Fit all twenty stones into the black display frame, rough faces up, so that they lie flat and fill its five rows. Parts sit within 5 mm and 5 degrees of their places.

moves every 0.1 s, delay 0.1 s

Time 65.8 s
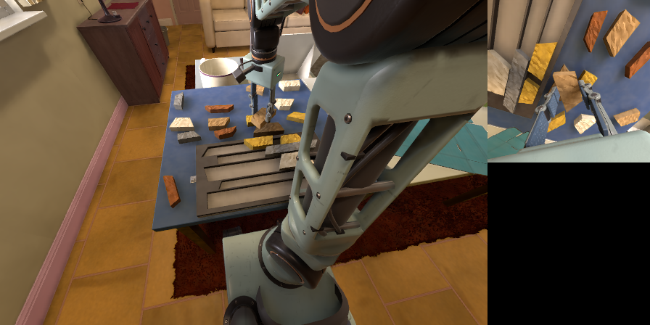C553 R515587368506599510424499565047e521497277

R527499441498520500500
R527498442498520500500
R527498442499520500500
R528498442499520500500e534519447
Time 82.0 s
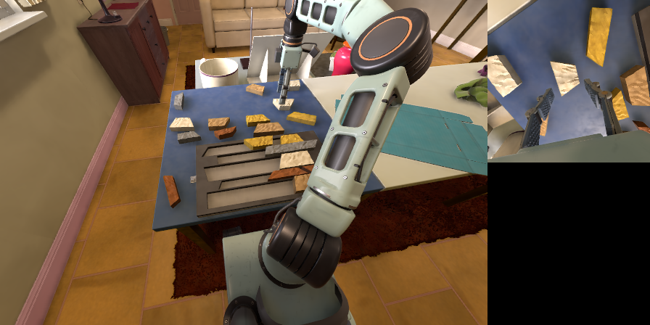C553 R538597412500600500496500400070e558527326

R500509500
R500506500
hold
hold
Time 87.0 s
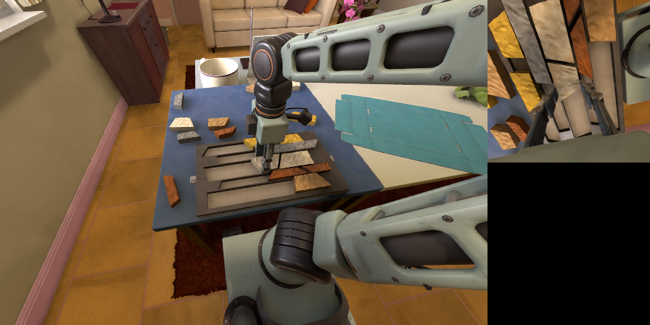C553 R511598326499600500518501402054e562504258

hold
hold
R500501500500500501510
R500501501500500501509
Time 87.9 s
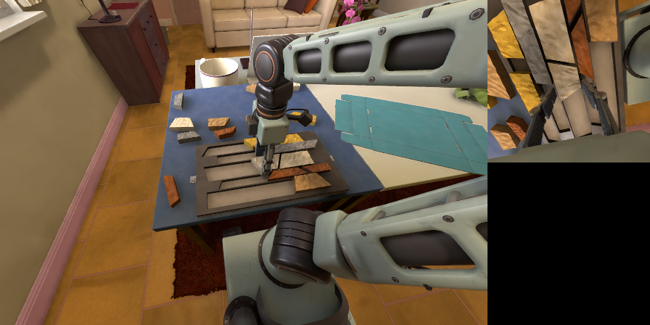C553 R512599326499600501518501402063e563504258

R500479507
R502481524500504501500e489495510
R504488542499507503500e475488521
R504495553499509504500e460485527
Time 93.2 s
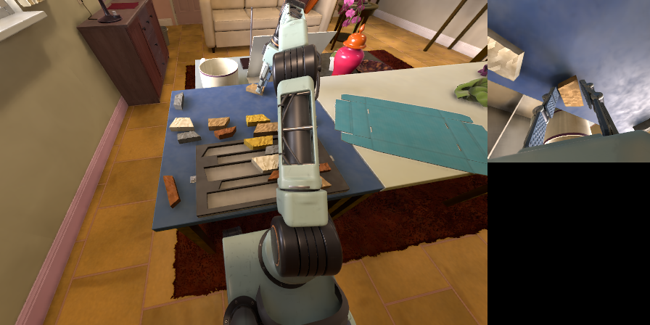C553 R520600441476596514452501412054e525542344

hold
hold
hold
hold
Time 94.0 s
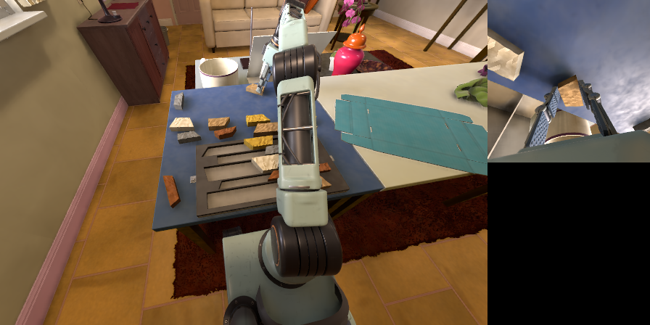C553 R520600441476596514452501412046e525542344

R500480498500501500500
R499471487501507500500
R498469475501513500500
R497477465500518500500
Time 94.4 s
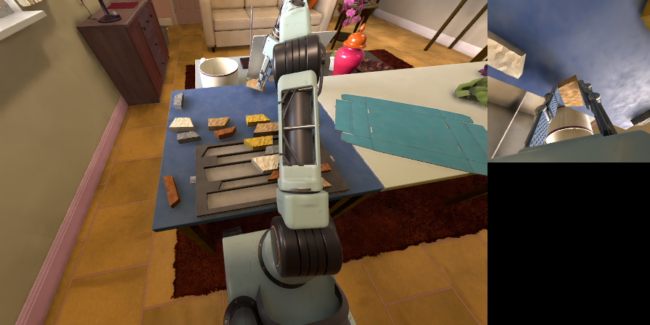C553 R520592437477596516446501416046e524537341

R498491460499521500500
R497498457499522500500
R497498448499526500500
R496499439499530500500
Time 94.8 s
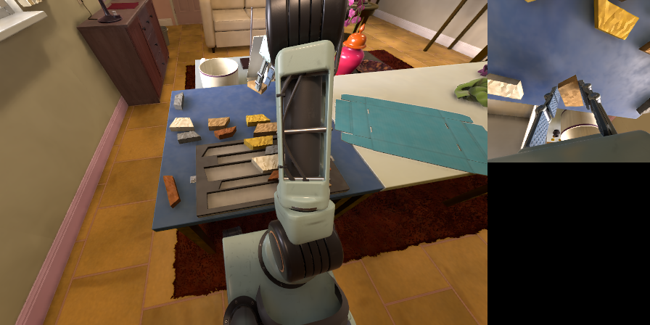C553 R519588419483596523422501438046e516515320

R496498435499532500500
R496499434498533500500
R496499434498533500500
R496499435498533501500
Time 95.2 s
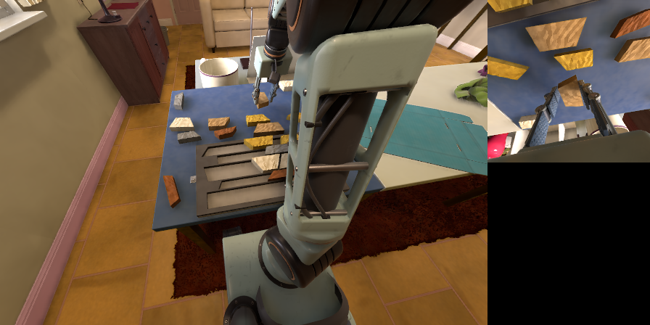C553 R517588391496596529402501482046e516500290

R496499434498534501500
R496499436498533500500
R496499435499534500500
R497499434499534500500
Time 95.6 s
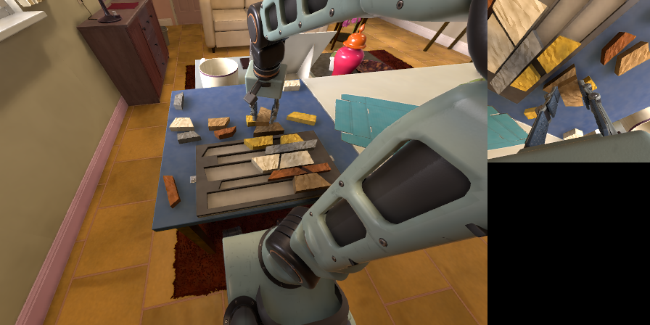C553 R514588363509596527406500533046e531496266

R497499434499534500500
R496499435499534500500
R496498435499534500500
R496498435498534500500
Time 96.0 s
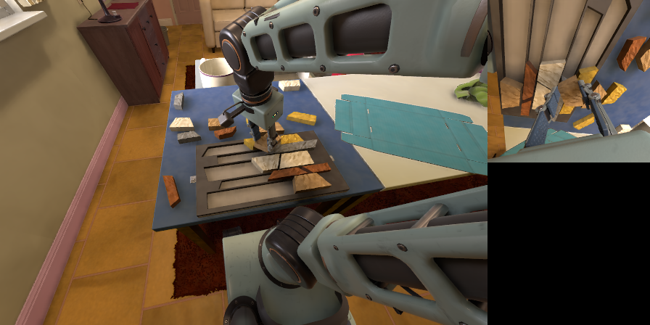C553 R512588334520596520434498575046e542499250

R497499439498532500500
R497501445498529500500e508508480
R497506458499522499500
R498510472499514499500
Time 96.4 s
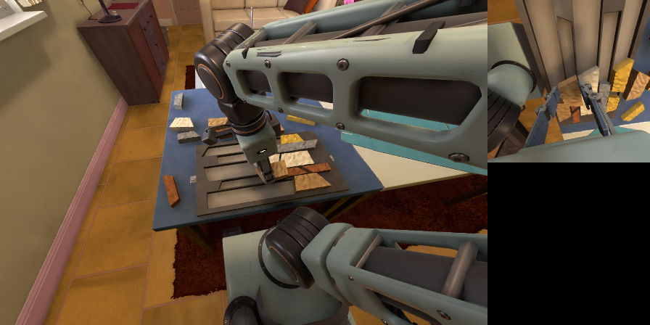C553 R511589309526596509473498596046e547503238

R499509486498507500500
R499506495
hold
R500500500500500499500
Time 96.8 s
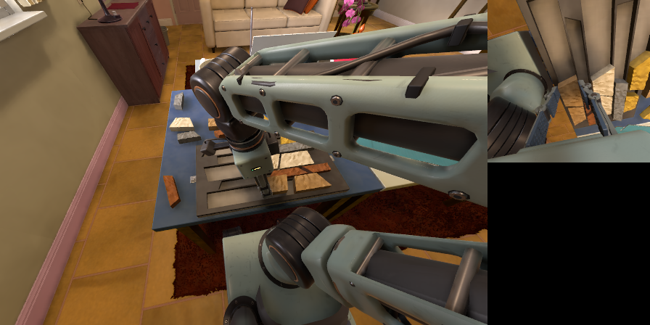C553 R510593303526596505482499598046e547504235

hold
hold
R500503500
R501508500500500499500
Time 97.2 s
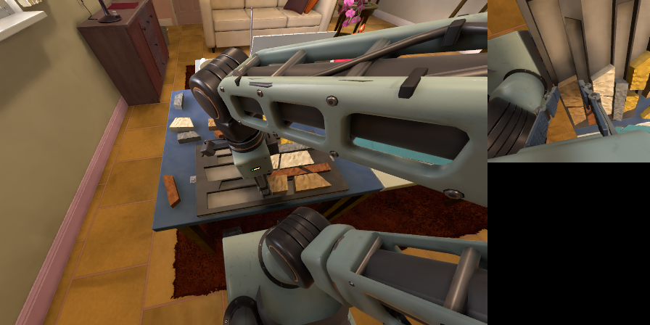C553 R510593304527596505482499598046e547504236

R501509500
R501507500
R502506500
R502505500
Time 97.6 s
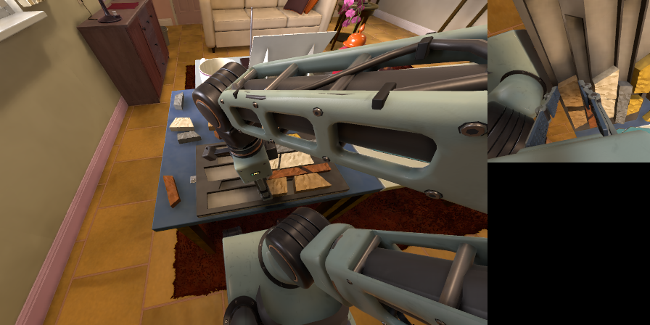C553 R511597304528596505482500598046e546503237

R501503500
R500502500
R500501500
hold
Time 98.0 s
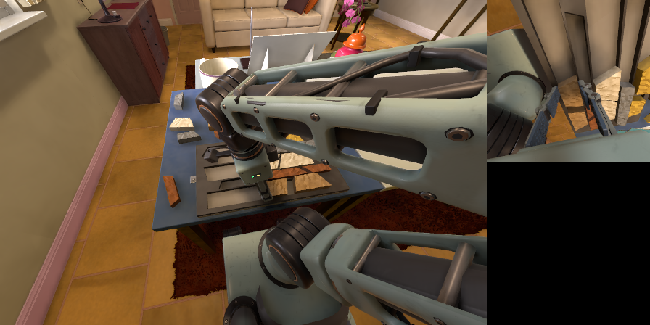C553 R511599304528596505482500598046e546503237

hold
R500500500500501500510
R500500500500501500509
hold
hold
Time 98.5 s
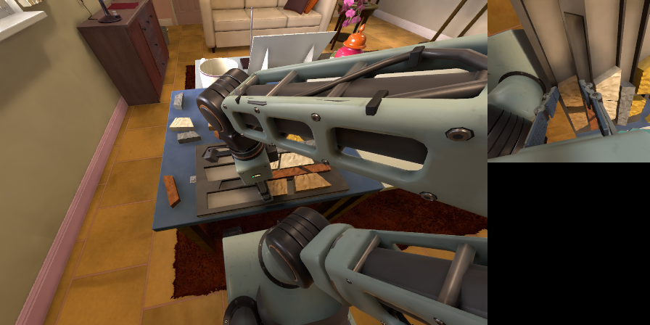C553 R511599304527596505483499599055e546503237

hold
hold
R499490502
R498481503500499500500e506502499
R499485502e511501505
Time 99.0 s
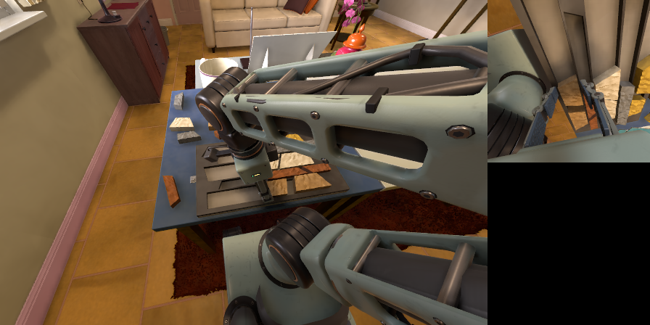C553 R511597304527596505483499599056e546503237

R500495501500500500500e514500511
R500500500e515500514
Re516500515
Re515500516
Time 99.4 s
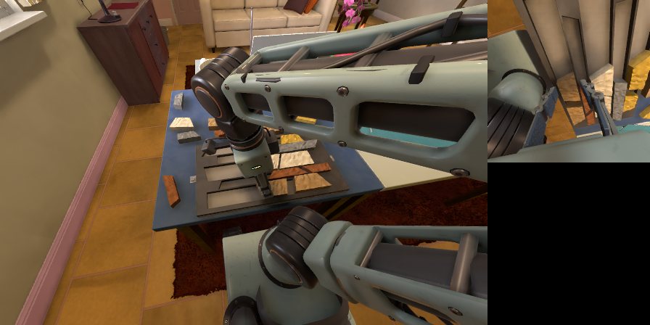C553 R511593305527596505483499598056e551503240

Re514501516
Re514502517
Re515502517
Re514502518
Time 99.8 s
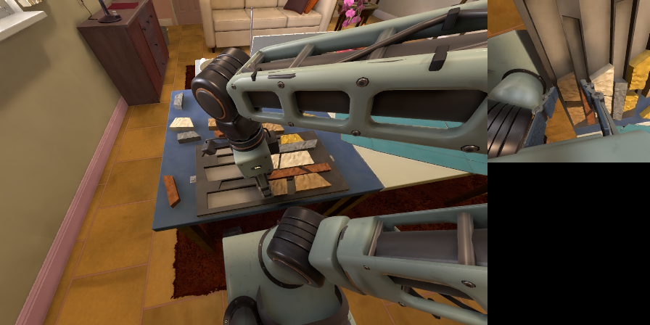C553 R511593304527596505483499599056e558504248

R494497510500499501493e504498518
R483492527500498503500e486492517
R474492541499497505500e469486519
R469497549498496507500e459485522
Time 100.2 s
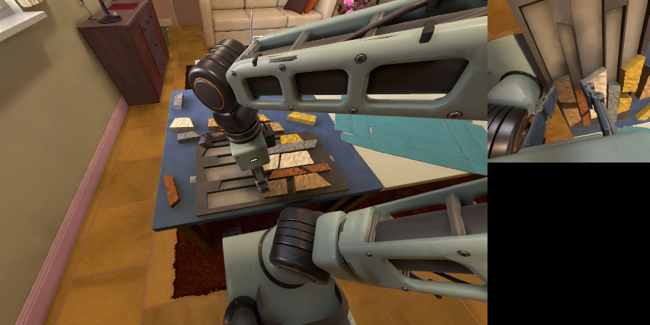C553 R507591310525597506481499598056e558503256

R466500553499495508500e454487523
R466500553500495507500e450490523
R466500554500496508500
R466501555499496508500
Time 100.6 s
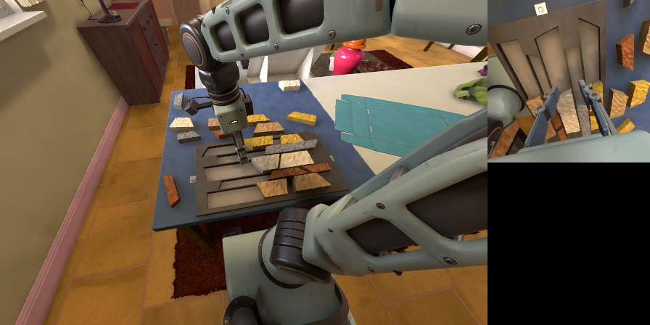C553 R493590332515599503475501597049e537497266

R467501554499495508500
R469501549499496507500
R475502539500497506500
R482504528500498505500
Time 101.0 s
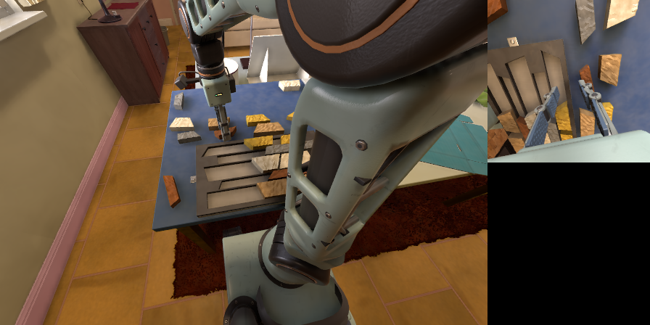C553 R479590355504600501469501595049e511498278

R490505517500498503500
R496506506
R499504501501500501500
hold
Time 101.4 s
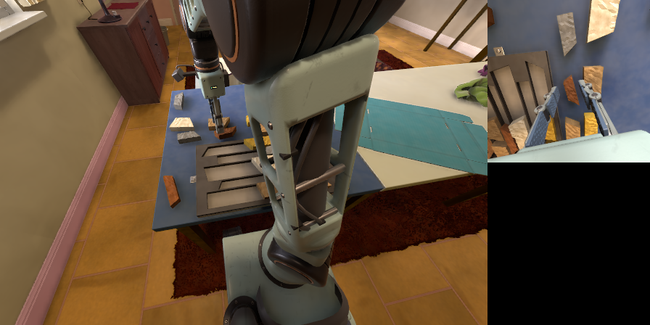C553 R474593363500600500467500594049e503501284

R500500500
hold
hold
R499507499500500500492
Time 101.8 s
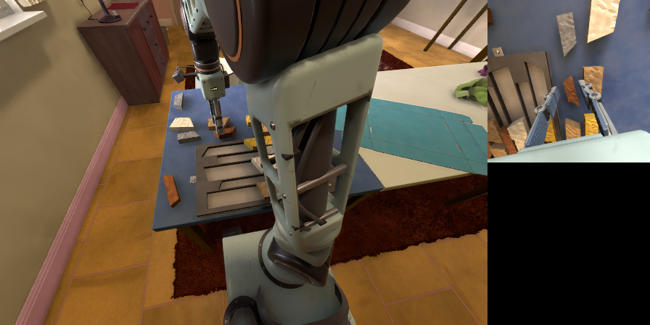C553 R474593363500600501467499594049e503501283

R499514499500500500490
R500515500
R500512500500500500494
R500509500
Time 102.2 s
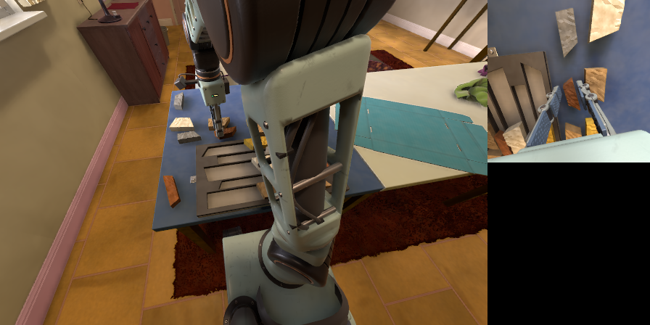C553 R474598363500600501467499594037e502501284

R500506500
hold
hold
R500500500500500500480
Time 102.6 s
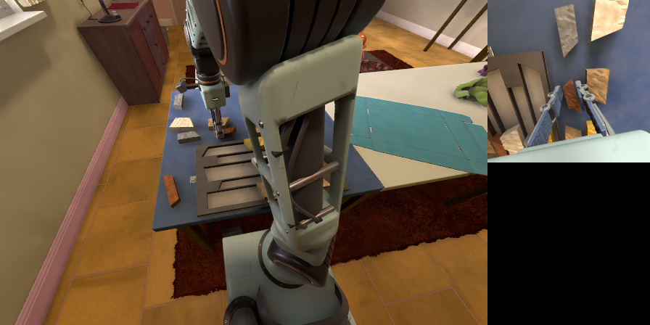C553 R474600363500600501467499594033e501501285

hold
hold
hold
hold
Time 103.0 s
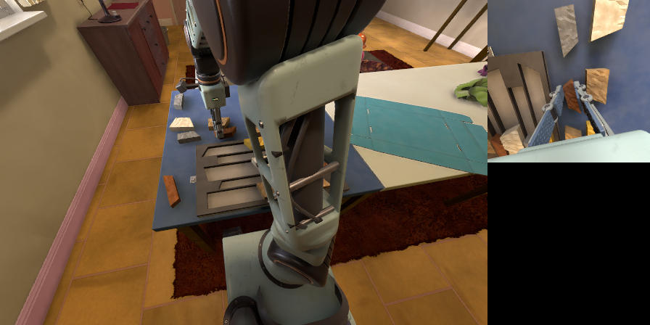C553 R474600363500600501467499594026e501501285

hold
hold
hold
R500492500
R501482498
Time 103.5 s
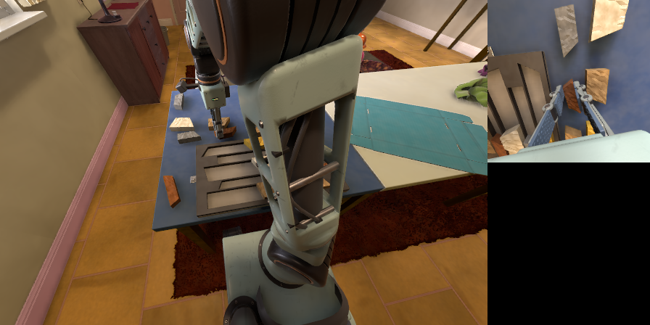C553 R474600363500600501467499594025e501501285

R504473492
R509469483500502500500
R518476468500503500500
R525488455500504500500
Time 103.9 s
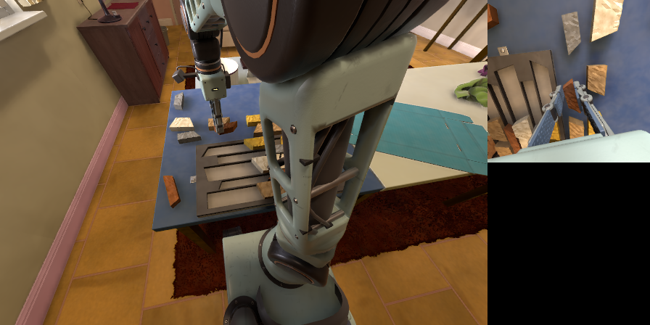C553 R476590359500600501468499595025e508499280

R528496448500505500500
R528499446499505500500
R528500447498504499500e564508474
R528500448498504499500e560513474
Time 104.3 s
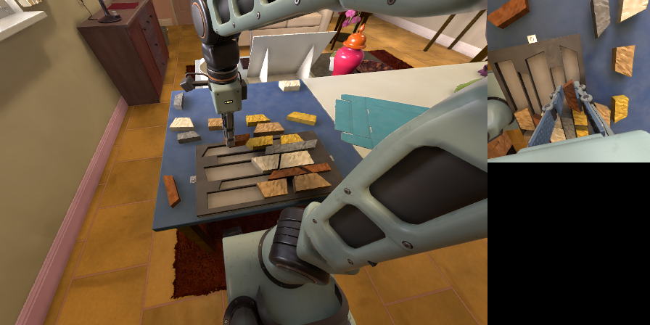C553 R487587338499600502475498597025e536497266

R526501452499504500500e551515473
R523503458499504499500e540516475
R516508471499503499500e525512484
R509511483
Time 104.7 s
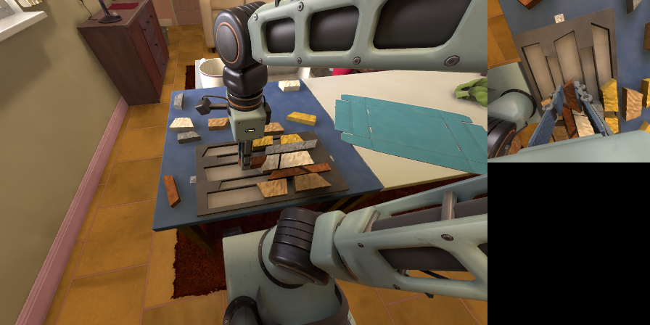C553 R499588317499600502481498598025e559503255

R504510493
R501506498
hold
hold
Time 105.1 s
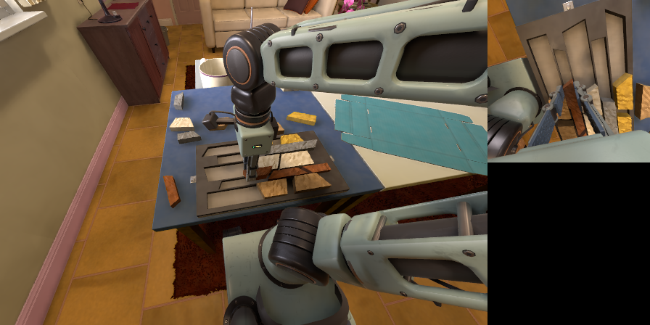C553 R501592313500600501482499598025e563505252

R500499500500501500500
hold
R500500500
R500501500
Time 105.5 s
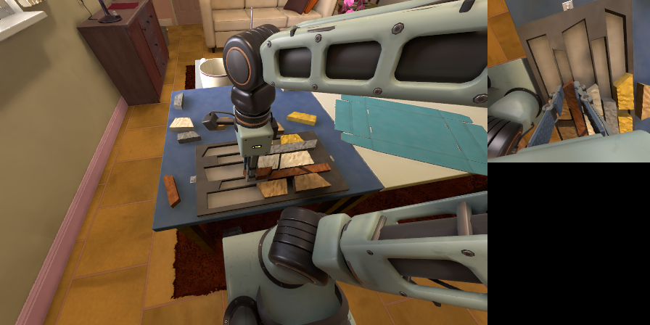C553 R501592313500600501483499599025e562505252

R501504500
R502508500
R502509500
R502508500
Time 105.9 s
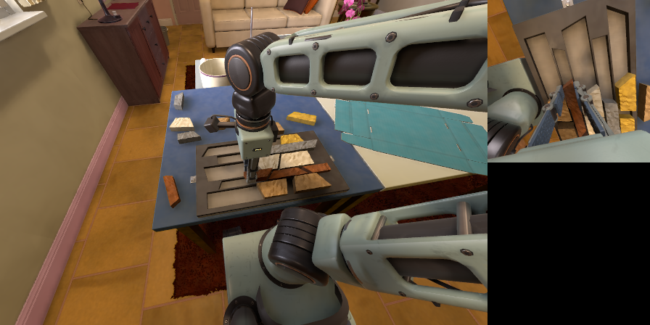C553 R502595313500600501483499599025e562505252

R502506500
R502505500
R501504500
hold
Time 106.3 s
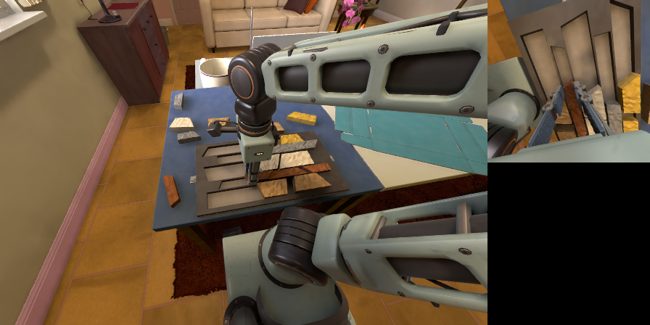C553 R502598313500600501483499599025e562505252

R500501500
hold
hold
R500500500499500501510
R500500500499500500509
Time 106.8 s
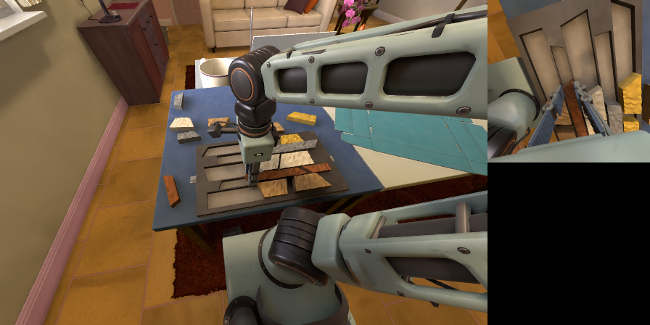C553 R502598313500600501483499599025e561505252

R500501500500500500500
hold
hold
hold
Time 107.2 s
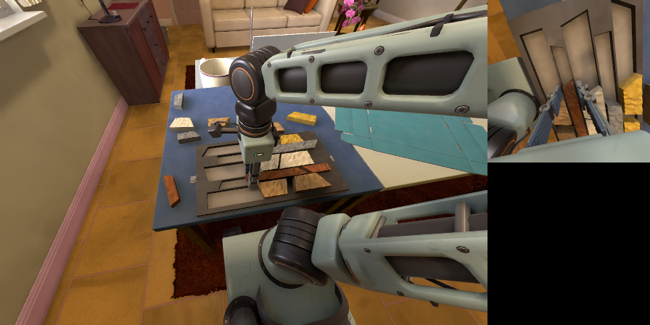C553 R502598313499600500483500598035e561504252

Re505502504
Re510503508
Re511504510
R500499500500500500521e511504510
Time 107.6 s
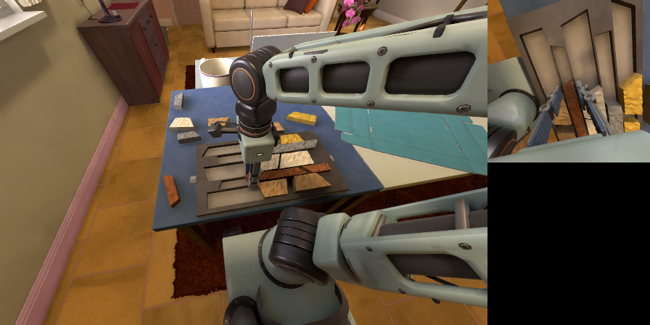C553 R502598313499600500483500598035e563505254

R499491502e504502504
R497481505500498499500e497498500
R487481518501492498500e480490512
R475488533501486497500e460481525
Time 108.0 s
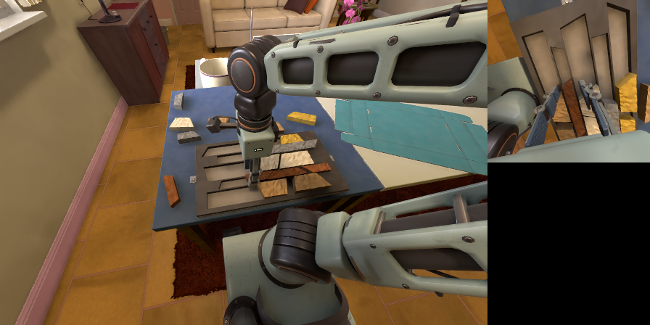C553 R502594314500600500482499598056e565506256

R466495545501482496500e442478531
R463498550502479495500e431482528
R461500553503478495500
R460501553504478496500
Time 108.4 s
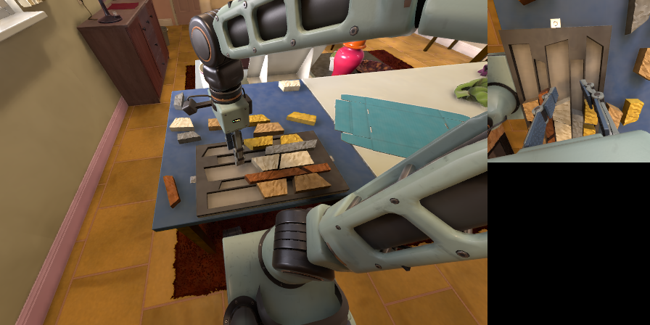C553 R489591332506600502457501590056e541497268

R461501553504478497500
R461500554504478497500
R461501554505478497500
R461501554505478498500
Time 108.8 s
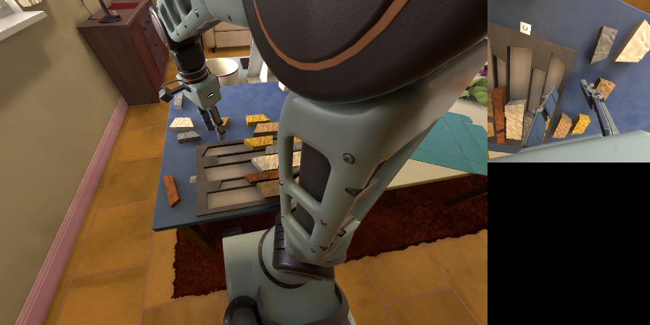C553 R471590355510599509430501571056e507499276

R461501553505478498500
R460501554505477498500
R460501554506477499500
R461501555506478500500e473527532
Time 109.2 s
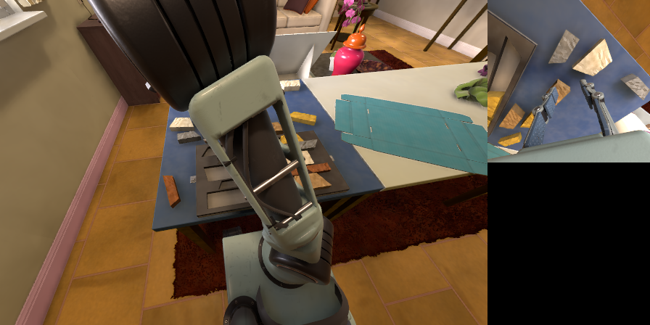C553 R454590378510598519410501543056e486508288

R461500554506478500500
R460501554506478500500
R463500552506479501500
R465500548506480501500
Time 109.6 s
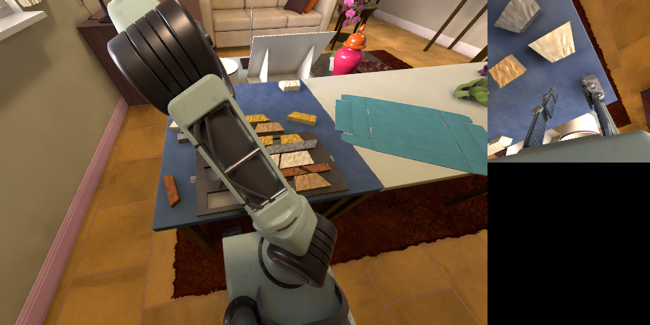C553 R437591402504596528401501512056e475522305

R473501538505484501500
R481504527503489502500
R490504515502494502500
R497504506
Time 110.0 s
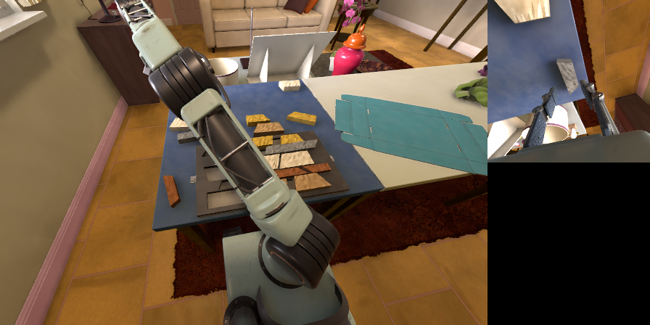C553 R424592418497594534401501488056e472538320

R499502501
R500501500
hold
hold
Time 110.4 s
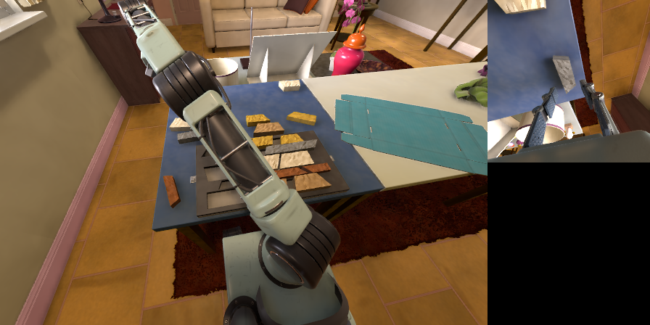C553 R423593419495594535401500486056e472539321

R499506503500500500492
R499513505500500500490
R499515505
R499512504
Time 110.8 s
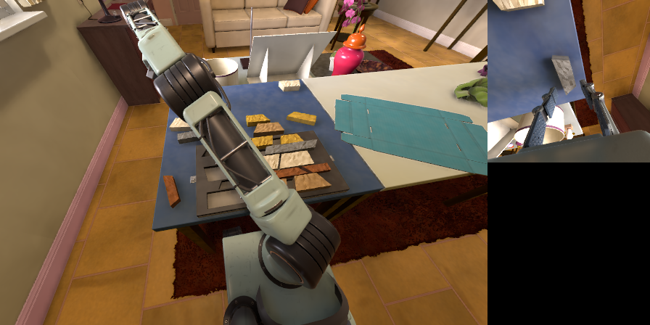C553 R423596421495594535401500486056e472540322

R499508503
R500506502
R500502501500500500492
hold
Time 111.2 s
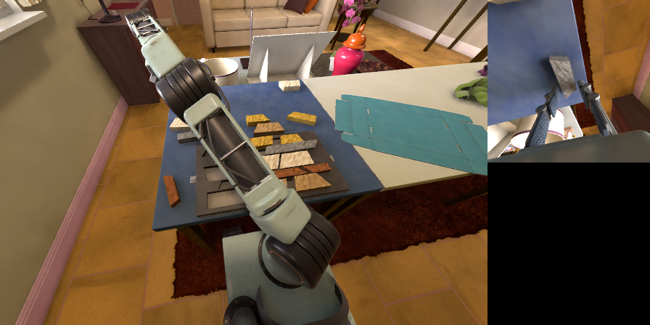C553 R423600422495594535401500486046e472542323

hold
R500500500500500500480
hold
hold
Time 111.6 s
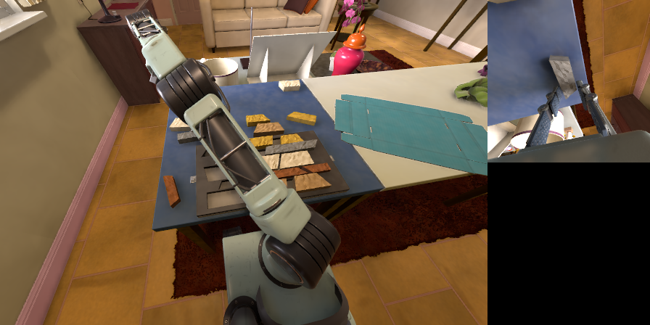C553 R423600422495594535401500486035e472542323

hold
hold
hold
hold
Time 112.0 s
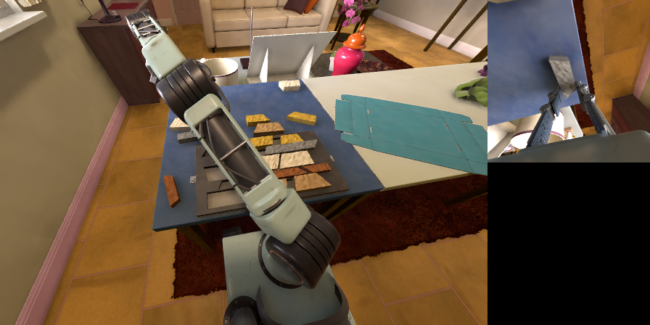C553 R423600422495594535401500486033e472542323

hold
hold
Re495501495
Re492503494
R500500500e490505493
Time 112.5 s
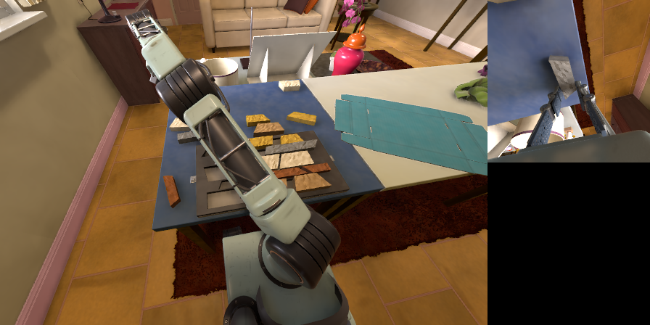C553 R423600422495594535401500486032e471542323

Re492506495
R500493500
R500485500
R506475494500497501500
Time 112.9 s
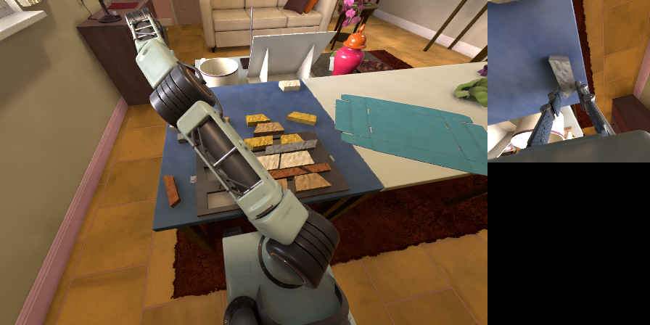C553 R423598422495594535401500486032e468544321

R513469486500493501500
R520473477500488500500
R526487471500484499500e514453461
R530496466500482499500
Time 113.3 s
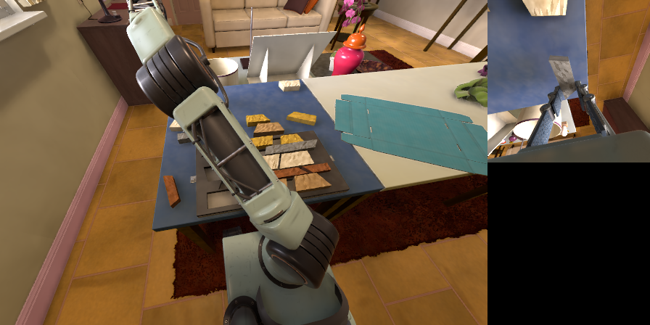C553 R429588415490593534404500472032e472532314

R536497460499480499500
R540499455498477499500
R541499453498475499500
R541499453499475499500
